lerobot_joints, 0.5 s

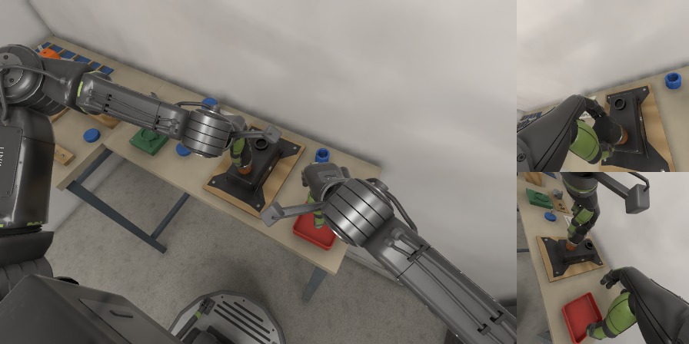R joints 107 52 -91 123 82 -66 41, 434 -113 156, 1 0 -100, 82 57 0, 76, tips 15 1 125, 24 93 126, 6 92 125, -10 40 66, -21 39 59. L joints 119 25 -109 110 78 -88 110, 480 95 138, -1 0 -100, -89 -45 1, 43, tips 13 -17 124, 23 -76 125, 6 -75 125, -10 -43 56, -22 -42 51. Torso joints 350. Base. Camera 200 -170 664, 41 32 -85, 50 -86 -8
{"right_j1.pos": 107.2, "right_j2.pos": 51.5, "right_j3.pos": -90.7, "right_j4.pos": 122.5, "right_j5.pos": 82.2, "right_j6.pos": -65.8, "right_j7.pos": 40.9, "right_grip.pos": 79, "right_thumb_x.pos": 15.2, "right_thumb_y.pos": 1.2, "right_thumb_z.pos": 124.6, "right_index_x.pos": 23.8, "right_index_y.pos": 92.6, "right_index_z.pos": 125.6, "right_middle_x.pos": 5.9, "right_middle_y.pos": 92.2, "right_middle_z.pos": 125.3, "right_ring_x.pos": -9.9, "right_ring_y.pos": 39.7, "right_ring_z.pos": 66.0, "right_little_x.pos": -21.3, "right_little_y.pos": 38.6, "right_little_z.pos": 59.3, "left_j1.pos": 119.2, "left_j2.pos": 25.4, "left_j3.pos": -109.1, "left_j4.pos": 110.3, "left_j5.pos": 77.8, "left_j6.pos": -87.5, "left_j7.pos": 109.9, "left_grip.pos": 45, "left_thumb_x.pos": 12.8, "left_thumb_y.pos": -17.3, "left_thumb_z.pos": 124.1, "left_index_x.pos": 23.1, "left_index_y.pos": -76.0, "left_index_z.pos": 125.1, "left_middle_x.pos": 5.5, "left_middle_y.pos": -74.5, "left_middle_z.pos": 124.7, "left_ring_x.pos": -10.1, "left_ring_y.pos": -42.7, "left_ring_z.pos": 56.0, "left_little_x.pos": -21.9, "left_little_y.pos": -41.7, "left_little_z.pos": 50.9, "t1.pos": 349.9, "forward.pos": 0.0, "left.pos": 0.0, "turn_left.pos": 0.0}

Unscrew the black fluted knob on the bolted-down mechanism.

{"right_j1.pos": 107.2, "right_j2.pos": 51.5, "right_j3.pos": -90.7, "right_j4.pos": 122.3, "right_j5.pos": 82.2, "right_j6.pos": -65.7, "right_j7.pos": 40.8, "right_grip.pos": 79, "right_thumb_x.pos": 15.3, "right_thumb_y.pos": 0.9, "right_thumb_z.pos": 124.8, "right_index_x.pos": 23.7, "right_index_y.pos": 92.8, "right_index_z.pos": 125.6, "right_middle_x.pos": 6.0, "right_middle_y.pos": 92.2, "right_middle_z.pos": 125.3, "right_ring_x.pos": -10.0, "right_ring_y.pos": 39.8, "right_ring_z.pos": 65.8, "right_little_x.pos": -21.1, "right_little_y.pos": 38.6, "right_little_z.pos": 59.2, "left_j1.pos": 118.5, "left_j2.pos": 5.7, "left_j3.pos": -117.2, "left_j4.pos": 79.9, "left_j5.pos": 107.8, "left_j6.pos": -108.2, "left_j7.pos": 154.8, "left_grip.pos": 29, "left_thumb_x.pos": 19.1, "left_thumb_y.pos": -43.6, "left_thumb_z.pos": 118.2, "left_index_x.pos": 22.2, "left_index_y.pos": -62.0, "left_index_z.pos": 122.2, "left_middle_x.pos": 5.5, "left_middle_y.pos": -62.8, "left_middle_z.pos": 121.8, "left_ring_x.pos": -10.1, "left_ring_y.pos": -43.3, "left_ring_z.pos": 55.8, "left_little_x.pos": -21.4, "left_little_y.pos": -41.5, "left_little_z.pos": 51.3, "t1.pos": 350.1, "forward.pos": 0.1, "left.pos": -0.1, "turn_left.pos": 0.0}
